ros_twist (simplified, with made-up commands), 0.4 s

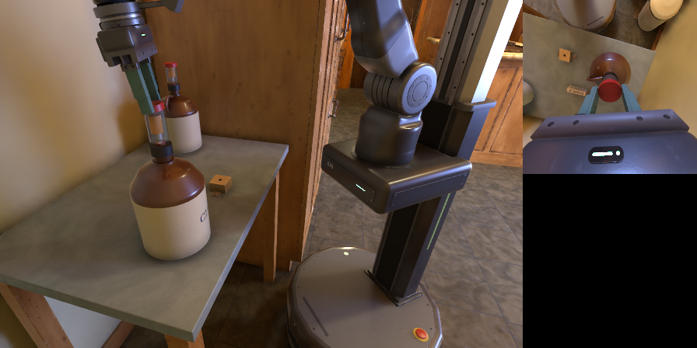R 616 -31 317, -13 5 -99, 33 94 0, 42. Camera 631 510 460, -34 -80 -50, -92 39 0

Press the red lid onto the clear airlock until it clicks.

twist: {linear: {x: -0.007, y: 0.003, z: -0.004}, angular: {x: -0.06, y: -0.14, z: 0.00}}
gripper: {position: 0.030}
